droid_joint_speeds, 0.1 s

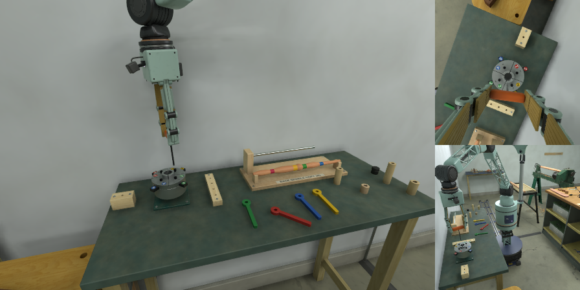R joints 38 39 75 0 67 -53, 727 -552 1100, 0 0 -100, 25 -97 0, 73. Torso joints 75. Base. Camera 699 93 1325, -17 -90 -40, -98 21 -4

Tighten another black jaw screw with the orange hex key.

[0.02, 0.04, -0.06, 0.00, 0.04, -1.53, 0.64, 0.000, 0.000, 0.000, 0.00]
